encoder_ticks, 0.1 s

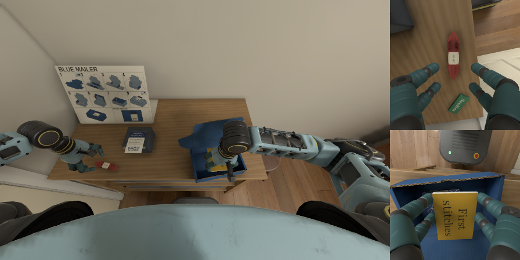R joints 49 44 -75 137 59 -97 -10, 284 -94 909, 0 5 -100, -11 99 5, 63, tips 19 -39 131, 19 40 131, -19 40 131, -19 -39 131. L joints 58 103 -86 122 81 -63 9, 305 436 886, 0 0 -100, -98 22 0, 48, tips 19 32 131, 19 -32 131, -19 -32 131, -19 32 131. Torso joints 740. Base. Head 0 58. Camera 121 2 1426, 53 0 -85, 0 -100 0
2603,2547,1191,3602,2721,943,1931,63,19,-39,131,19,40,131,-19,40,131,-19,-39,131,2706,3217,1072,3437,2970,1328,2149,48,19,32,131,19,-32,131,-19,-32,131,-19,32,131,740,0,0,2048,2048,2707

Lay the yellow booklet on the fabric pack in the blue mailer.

2603,2601,1175,3568,2707,973,1818,48,19,-30,130,19,25,129,-19,24,129,-19,-24,129,2706,3217,1072,3436,2970,1328,2148,49,19,32,131,19,-32,131,-19,-32,131,-19,32,131,740,0,0,2048,2048,2707
